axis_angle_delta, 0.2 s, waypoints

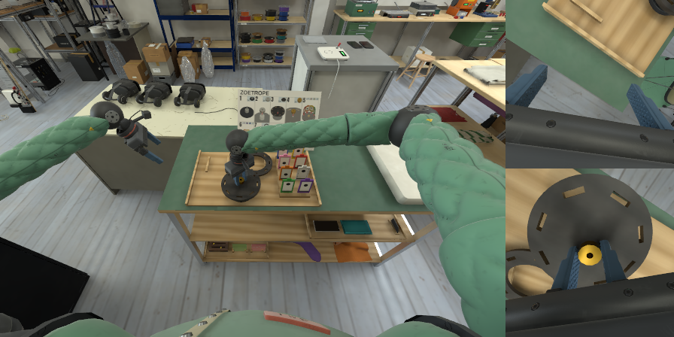R 656 57 91, -1 0 -100, -65 76 0, 29. L 723 392 194, 16 -41 -90, -93 -37 0, 110. Base. Head 0 48. Camera 144 6 743, 66 0 -75, 1 -100 0

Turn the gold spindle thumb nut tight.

right position: 0.0 0.0 0.0; rotation: 0.00 0.00 -1.00 22.0; gripper: 0.0
left position: 0.0 0.0 0.0
base: 0.0 0.0 0.0
head: 0.0 -0.1
